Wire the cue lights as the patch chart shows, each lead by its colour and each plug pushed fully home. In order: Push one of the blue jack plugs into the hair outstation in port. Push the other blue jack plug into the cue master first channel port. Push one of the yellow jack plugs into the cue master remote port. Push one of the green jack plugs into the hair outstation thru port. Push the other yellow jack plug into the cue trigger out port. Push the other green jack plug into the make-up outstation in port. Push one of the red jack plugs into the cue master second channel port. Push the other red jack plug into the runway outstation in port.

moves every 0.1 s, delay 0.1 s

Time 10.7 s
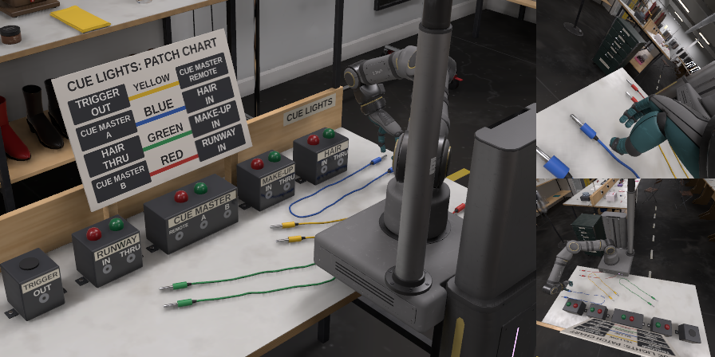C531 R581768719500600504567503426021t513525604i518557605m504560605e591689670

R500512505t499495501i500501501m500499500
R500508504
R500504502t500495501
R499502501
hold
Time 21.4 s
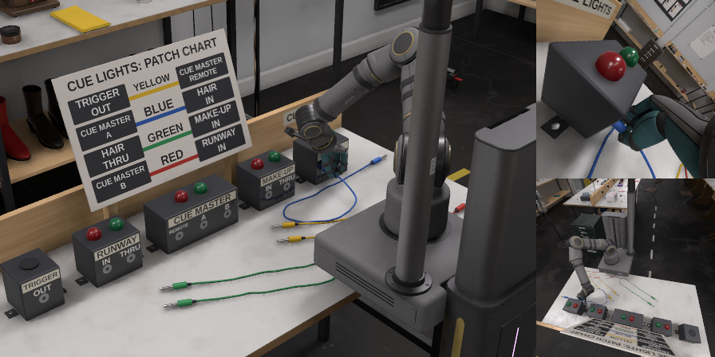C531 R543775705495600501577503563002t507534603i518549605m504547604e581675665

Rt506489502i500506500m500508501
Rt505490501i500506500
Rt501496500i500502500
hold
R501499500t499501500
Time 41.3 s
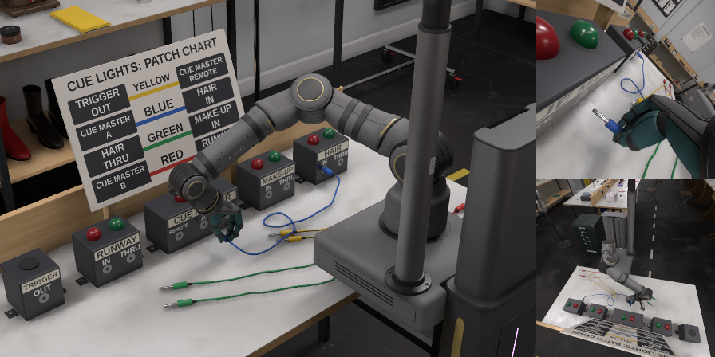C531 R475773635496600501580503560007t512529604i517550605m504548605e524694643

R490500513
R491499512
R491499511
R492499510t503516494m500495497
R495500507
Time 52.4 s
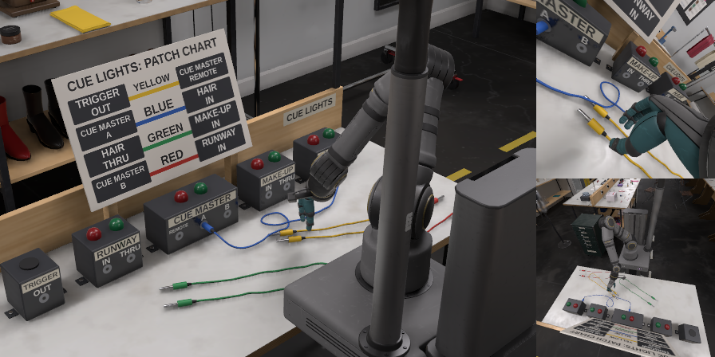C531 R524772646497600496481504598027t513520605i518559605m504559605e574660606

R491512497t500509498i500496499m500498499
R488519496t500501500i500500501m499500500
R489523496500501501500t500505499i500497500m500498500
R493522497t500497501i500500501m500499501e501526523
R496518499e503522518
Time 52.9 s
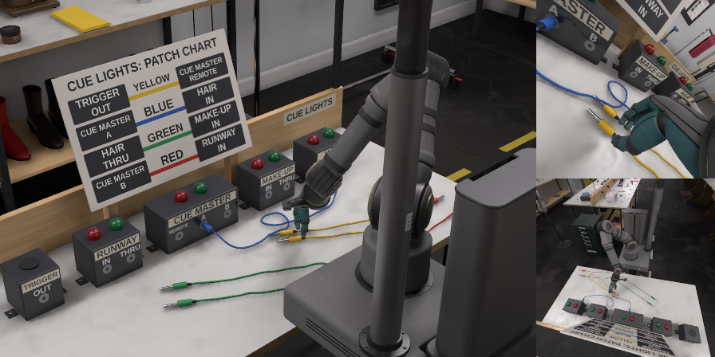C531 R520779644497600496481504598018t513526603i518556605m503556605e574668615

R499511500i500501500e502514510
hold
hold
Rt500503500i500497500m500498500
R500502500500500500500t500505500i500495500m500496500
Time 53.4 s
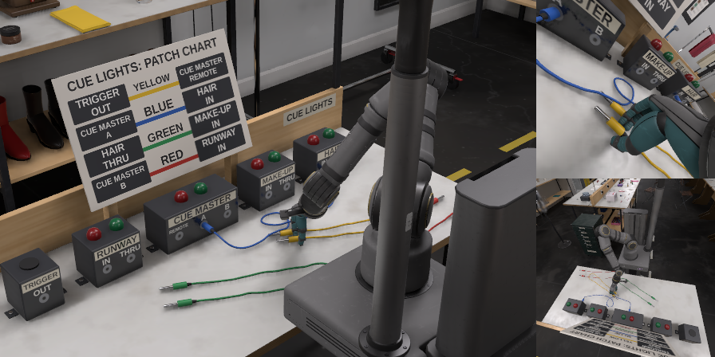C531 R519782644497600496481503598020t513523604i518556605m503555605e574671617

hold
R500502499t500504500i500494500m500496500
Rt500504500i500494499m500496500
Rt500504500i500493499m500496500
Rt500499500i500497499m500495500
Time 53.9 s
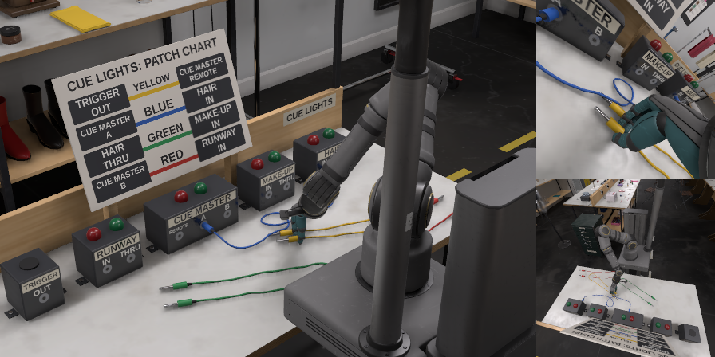C531 R519782644496600497481502598010t513528605i518552606m503550605e574671617

Rt500504499i500496499m500500499
Rt501511497i499492498m500499499
Rt501517494i499490497m500498499
Rt502517493i499488495m500496498
Rt502517494i499487495m501494498
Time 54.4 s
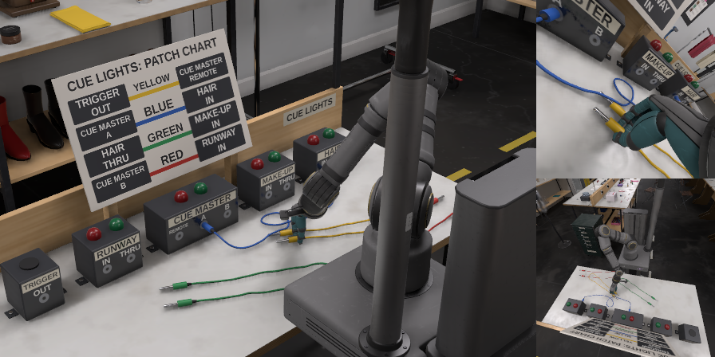C531 R519782644496600497481502598007t513530604i517551606m503549605e574671617

Rt502516494
hold
Rm500495498
hold
R501501499
R501494499
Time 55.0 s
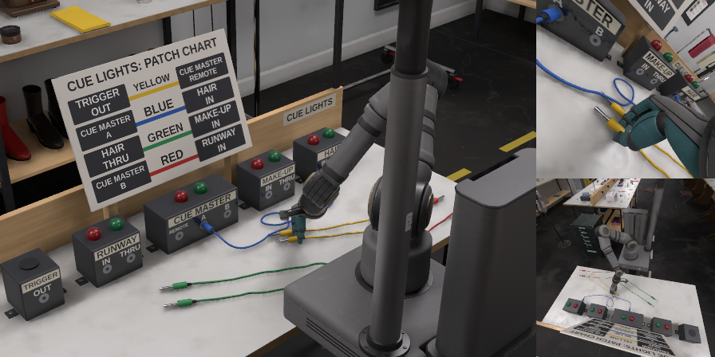C531 R519782644496600497481502598007t513530604i517551606m504548605e574671617

R500484499
R498469499500502499500
R494460496500504500500e489464466
R485462490500510500500e482469470
R476471483499515500500e477481482
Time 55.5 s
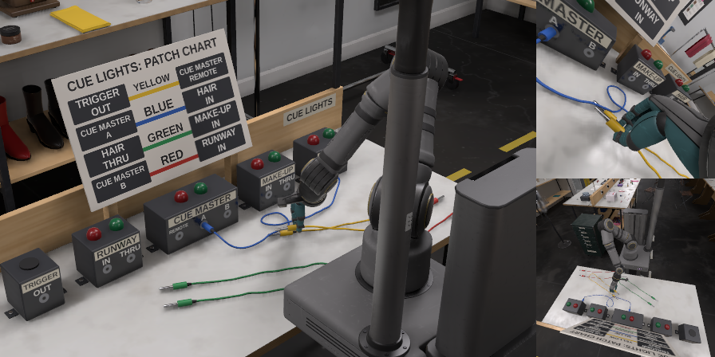C531 R517770643496600497486502599007t513530604i517551605m504548605e571660607

R469483479499520500500e472495498
R466493477500522500500e469506510
R466499476500522500500e466514517
R466501476500522500500e464518518
R467502476500522500500e462520517
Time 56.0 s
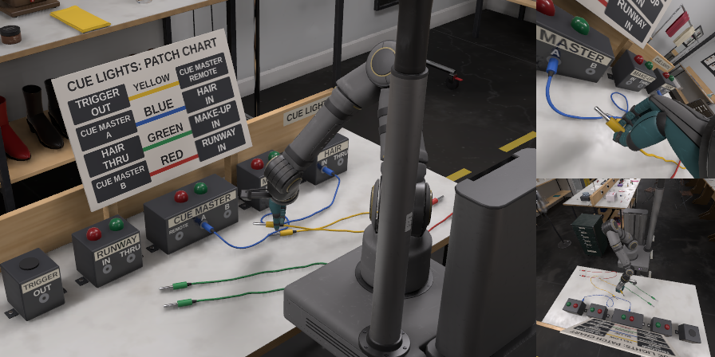C531 R503766633495600498518503598007t513530604i517551605m504548605e557662610

R467502476499523500500
R466502476500523500500
R466502476500522500500
R466502476500522500500
R467502476500522500500
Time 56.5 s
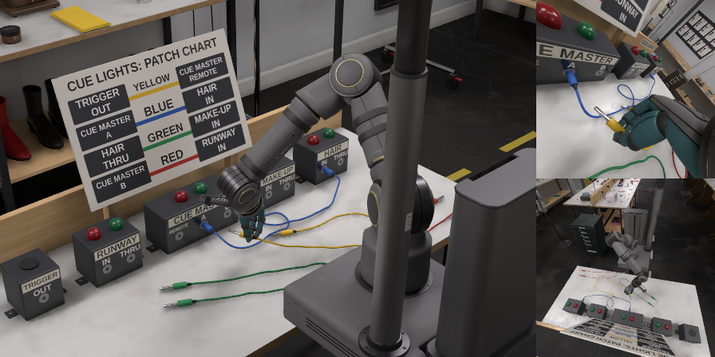C531 R488767623495600500550503587007t513530604i517551605m504548605e540671614

R467502476500522500500
R466503477499522500500
R465507484499520500500
R465511491500517500500
R472512499500512500500
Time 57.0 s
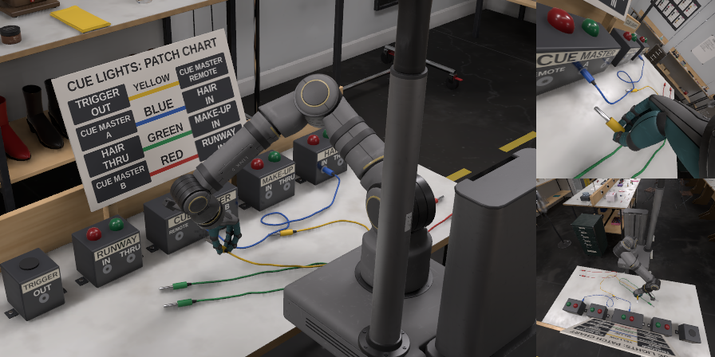C531 R473769614495600501574503567007t513530604i517551605m504548605e523682612

R480511505
R489508507500503501500
R494505506
hold
R499501502
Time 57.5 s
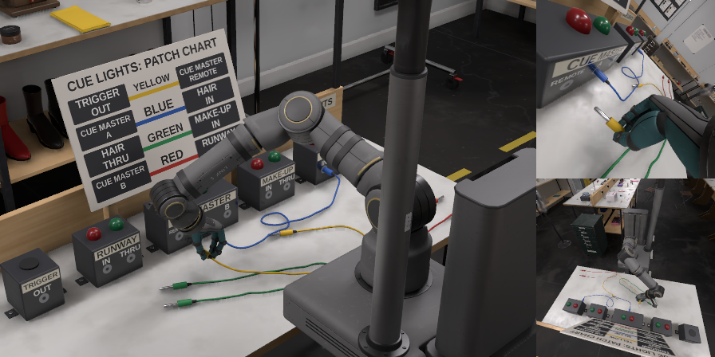C531 R467773616495600501578503562007t513530604i517551605m504548605e518688610

hold
hold
hold
R495500507
R489501514
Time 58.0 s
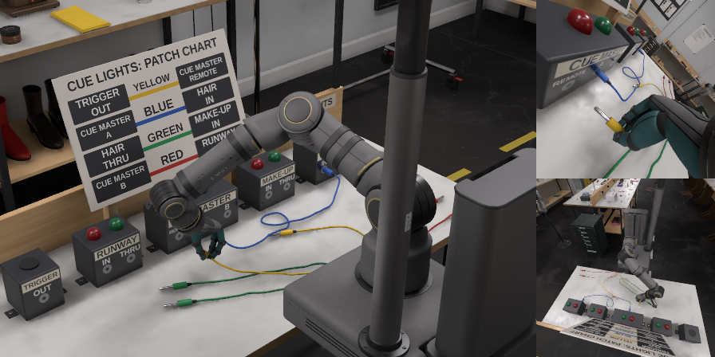C531 R467773617495600501578503562007t513530604i517551605m504548605e518688610

R485502519499499499500
R484502521
R485501519
R486500517
R489499514
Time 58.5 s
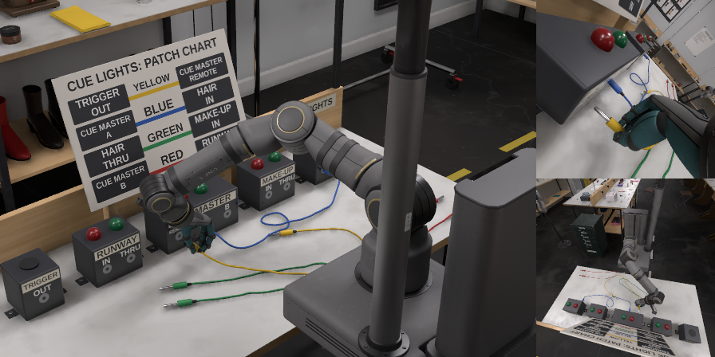C531 R460774625496600500578503563007t513530604i517551605m504548605e514693609

R491499513
R492499511
R492500510
R495499507
R497499505
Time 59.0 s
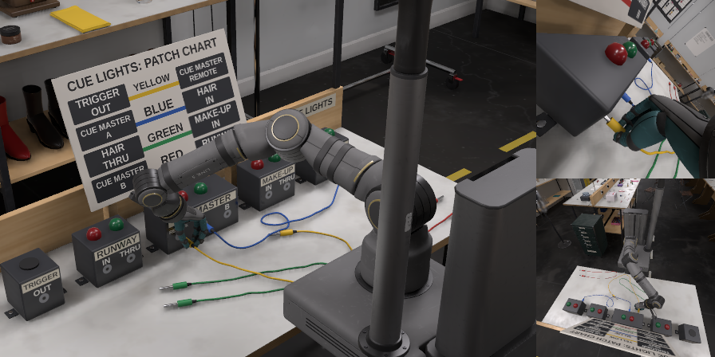C531 R456774629496600500578503563007t512530604i517551606m503549605e512696608

hold
hold
hold
Rt501508497i500494498m500497499
R502499499t499500500i500499500m500499500
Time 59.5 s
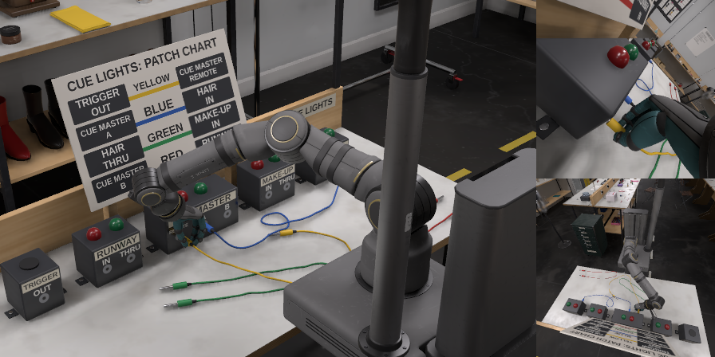C531 R456774630496600500578503563008t512530604i517551606m503549605e512696608

R508500492500499501500t500499500i500501500m500501500
R514501485501498501500t501503499i501497499m500499499e510490508
R511502486t502510497i501493498m500497499
R504502492500499500500t502515495i500489496m500495498
Rt502514495i500491497m500495498
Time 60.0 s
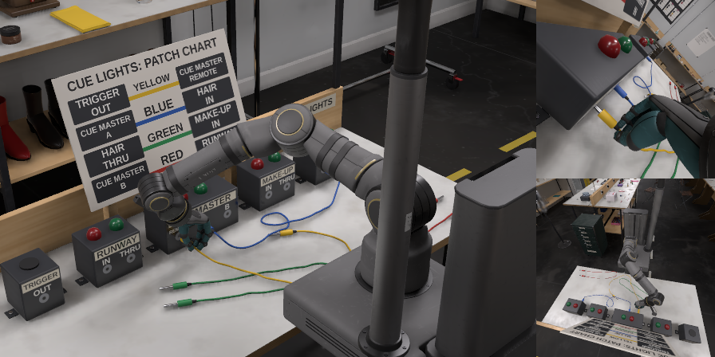C531 R459774626495600501576503564002t513533603i518548605m503547604e514694610

Rt501511496i499493497
Rt501512495i499492497
hold
R498500502
R496500505i500491497
R493500508
R492500510
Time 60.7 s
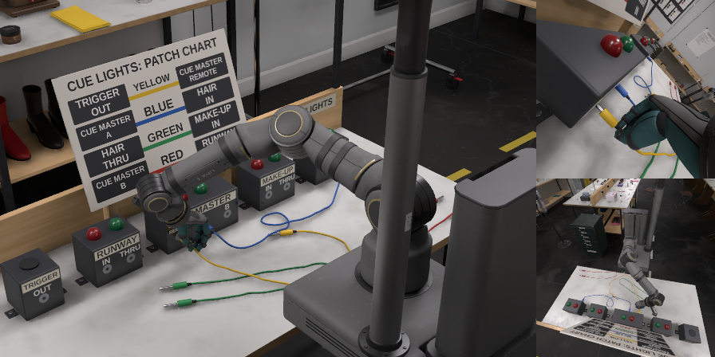C531 R459775626496600500576503564001t513534603i517548605m503547604e513695609

R490500512
R489500514
R488500515t503511496
R488500515
R492499510501499501500
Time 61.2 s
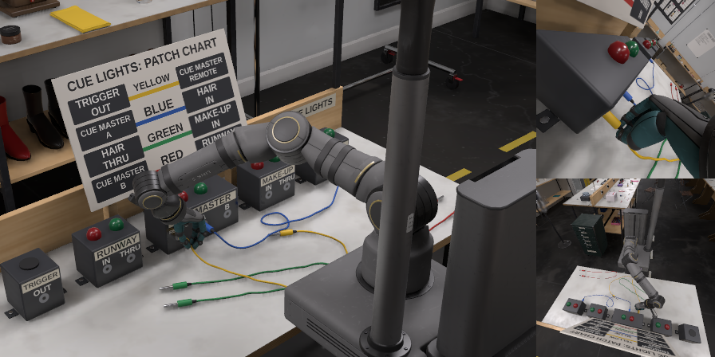C531 R456775629496600500577503564000t511535603i517549605m503547604e511698608

Ri500489496m501495498
R494500509
hold
hold
R498499504
R502499500t503505498i500494497m501499499
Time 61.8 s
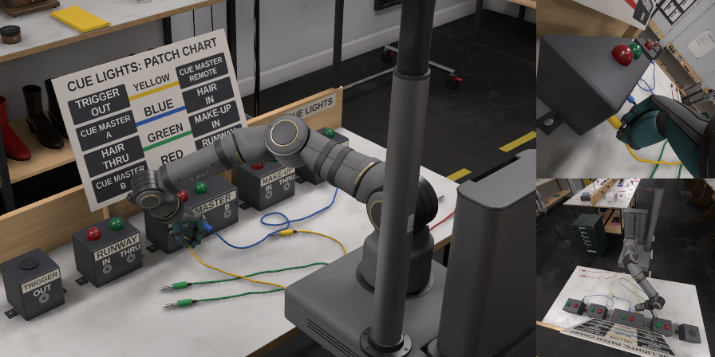C531 R456775629496600500576503565000t511536603i517550605m503547605e511698607

R502500499t502493501i501502499m501506500
Rt502486502i501508500m500511501
R501499500t501485502i501509501m500511501
Ri500508500m500506500
Rt500495500i500503500m500502500
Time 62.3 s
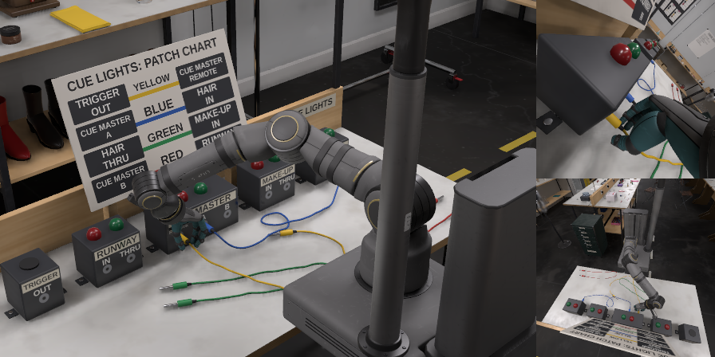C531 R456775629495600501576503565025t513521605i518558605m503558605e512697608

R501498500t500499500
R503491497
R506483493i500499500
R512477485500496500500
R516476478500492500500
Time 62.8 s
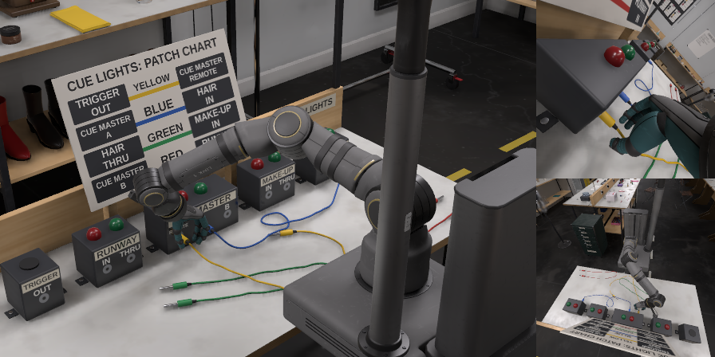C531 R458770626495600501575503566026t513520605i518559605m503559605e514692609

R514482476500485500500
R509489478500481500500
R504495483500478499500
R501498485499477499500
R500499486499476499500
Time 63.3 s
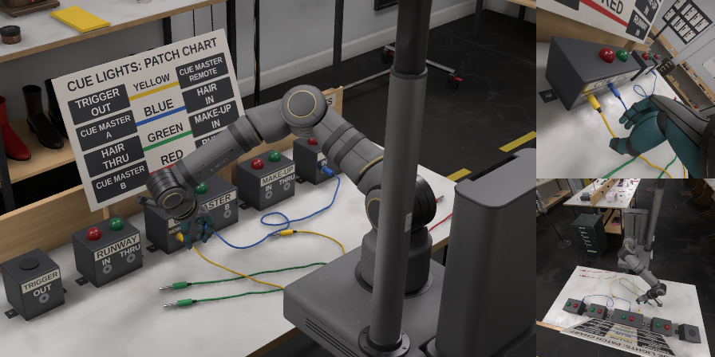C531 R461766617495600500554503584026t513520605i518558605m503559605e520683609

R499499487500476500500
R499499487500476500500
R499499486500476500500
R499500486499476500500e509492502
R499500487499476500500e509493503
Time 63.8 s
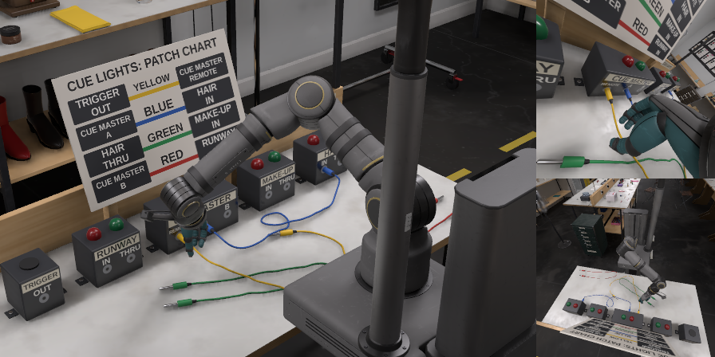C531 R460765611496600498521503598026t513520605i518558605m503559605e523678609

R499501487500476500500e509494503
R499502487500476500500
R499505487500477500500
R500509488499479500500
R500512490499483500500
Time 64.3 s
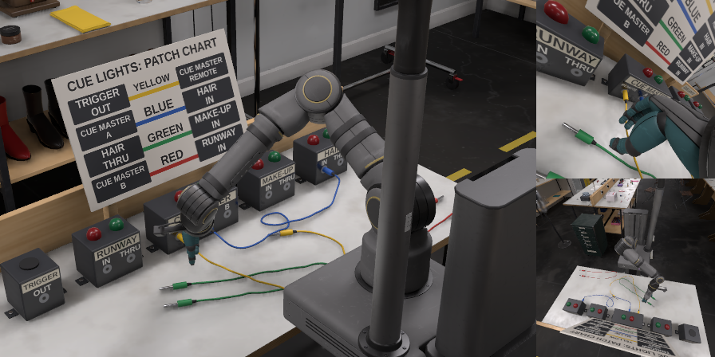C531 R460767605497600497486503599026t513520605i518558605m503559605e526676610

R500513493500488500500
R500512496500493500500
R500509499
R500505500
R501503501
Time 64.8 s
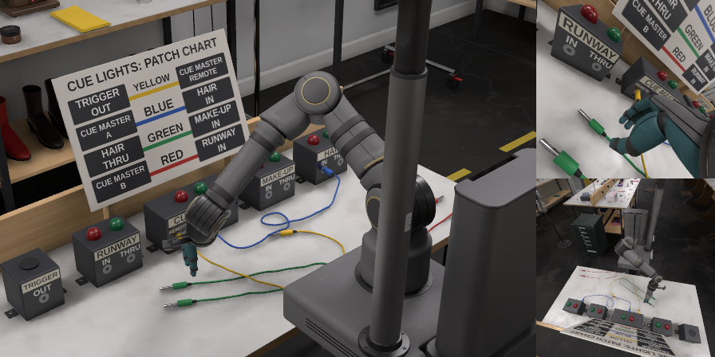C531 R460772603498600496475503597026t513520605i518558605m503559605e525677610

hold
hold
hold
R495505500
R491512498500501500500
R488519497
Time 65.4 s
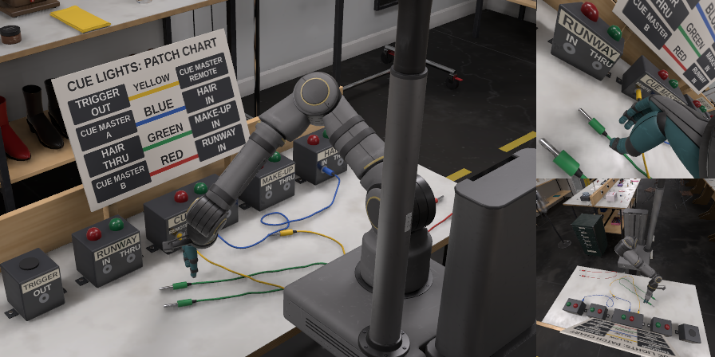C531 R459773603498600496475503597026t513520605i518558605m503559605e524679610

R489522497500501501500
R493521499
R497517500
R500511500
R501505500
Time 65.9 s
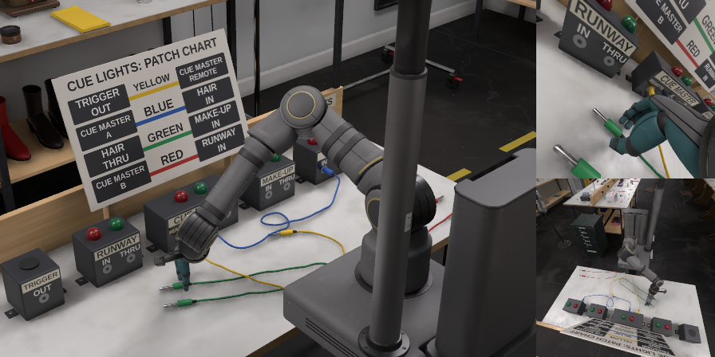C531 R455782602497600496476503597026t513520605i518558605m503558605e519685610

hold
Rt500503500i500498500m500498500
Rt500505500i500496500m500496500
Rt500505500i500495500
Rt500505500i500495500m500496501
Rt500504500i500495500m500496501
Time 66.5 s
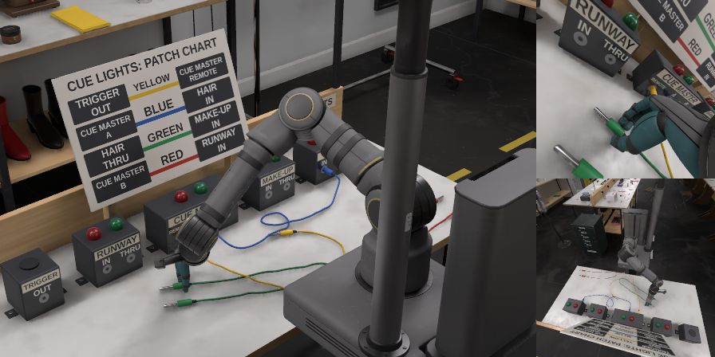C531 R455782602497600497476502597018t513525605i518556605m503555605e519685609

Rt500504500i500494500m500496500
Rt500504500i500495500m500495500
Rt499500500i500499500m500495500
Rm500495500
Rt500502499i500497499m500499500
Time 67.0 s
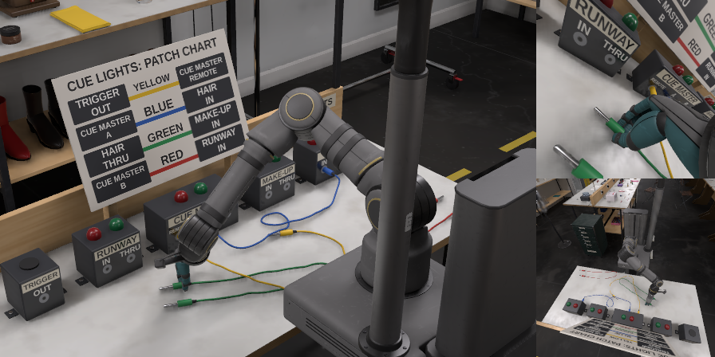C531 R455782602497600497476502597011t513527605i518552606m503548605e519685609

Rt501509497i500493498m500499499
Rt502515495i499490497m500498498
Rt502518494i499488496m500496498
Rm500495498
hold
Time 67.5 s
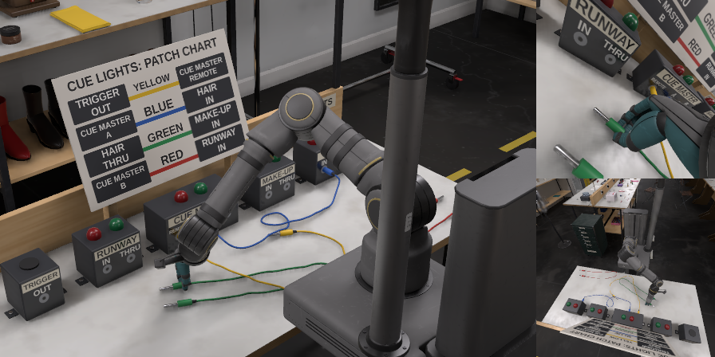C531 R455782602497600497476503597007t513530604i518551606m503549605e519685609

hold
R501493500
R501482500e508491502
R503468502
R508459506499502500500
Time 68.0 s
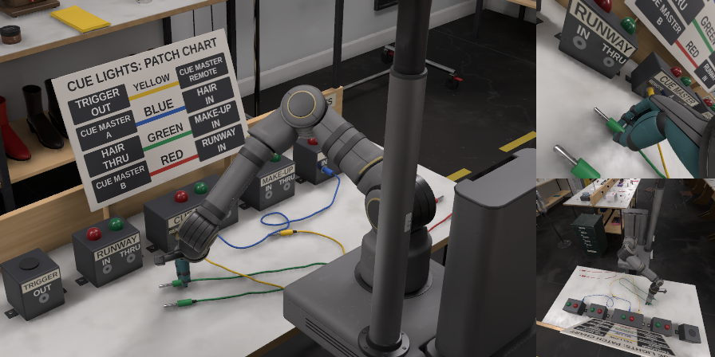C531 R456777602497600496476503597007t513530604i518551606m503548605e521682610

R519461516500506500500
R532470526500509500500
R543483535500512499500e537477508
R549493541500514499500e538482509
R552499543500515499500e538485508
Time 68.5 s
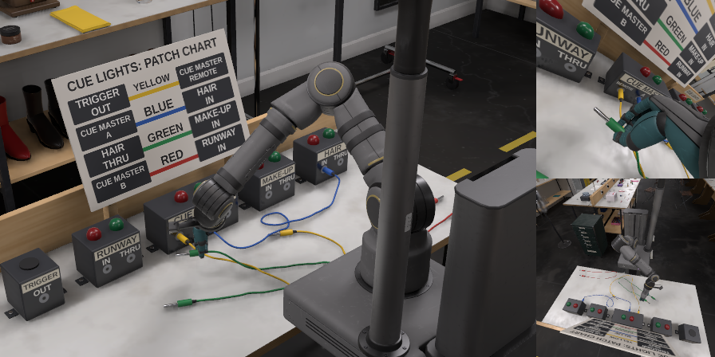C531 R469766613496600496489503599007t513530604i518551606m503548605e535671612

R553501543500515500500
R553501542500515500500
R552501542500515500500
R552501543500515500500e533489498
R552501543500515500500e532491498
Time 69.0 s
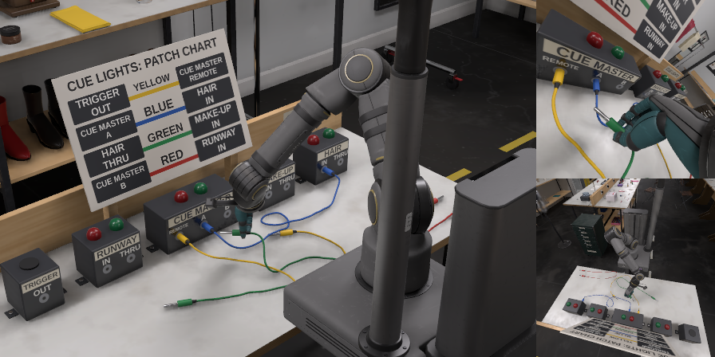C531 R492766631495600497511503599007t513530604i518551606m503548605e551665612

R553501543500515500500e531493497
R553501542500515500500e528494496
R553501542500515499500e526496496
R552501543500515499500e524498497
R552501543500515500500e522500498
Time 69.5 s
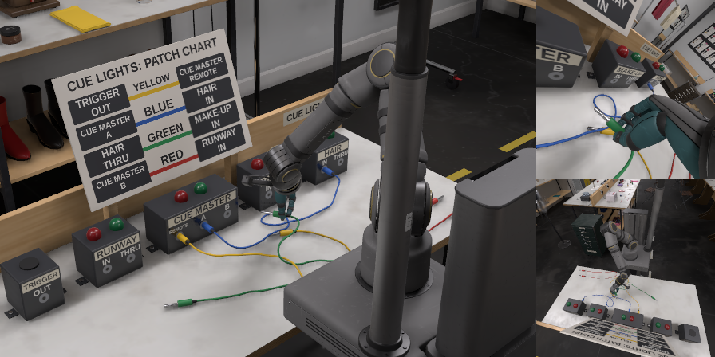C531 R515767650494600498534504594007t513530604i518551606m503548605e563662611

R552501543500515500500e521501499
R553501543501515500500e520503501
R552501542501515500500e519506503
R552501542501515500500e518508504
R552501542500515500500e517510505
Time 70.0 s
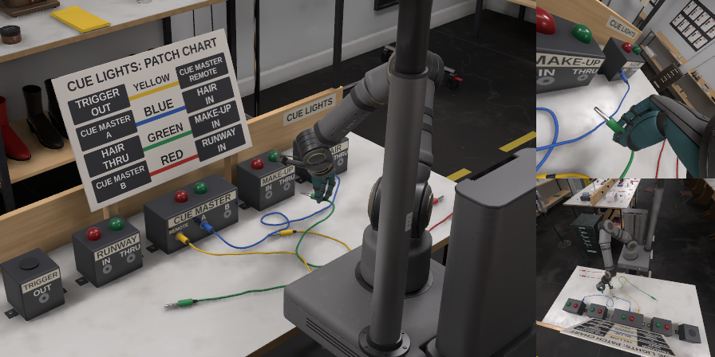C531 R537767668494600500554504584007t513530604i518551606m503548605e572664611

R552500542500515500500e516512507
R552501542500515500500e516514509
R552501543501515500500e515517510
R550502543501515500500e513520512
R543505543501513499500e509525515
